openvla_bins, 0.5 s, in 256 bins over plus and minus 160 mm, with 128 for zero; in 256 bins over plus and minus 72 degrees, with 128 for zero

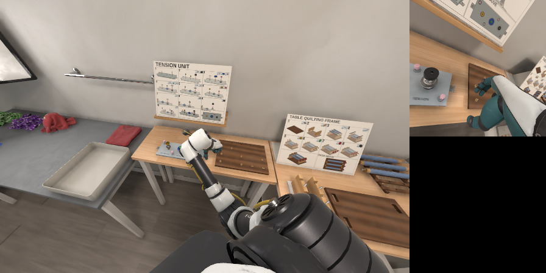R 31 94 750, -2 74 67, 60 -53 60, 55, tips 14 12 125, 24 81 126, 6 82 126, -10 40 66, -21 39 59. Base. Head -37 41. Camera 1483, 1 -74 -67

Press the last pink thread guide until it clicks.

133 127 124 128 124 124 145 128 128 128 128 128 128 128 128 128 128 128 128 128 128 128 128 128 128 128 128
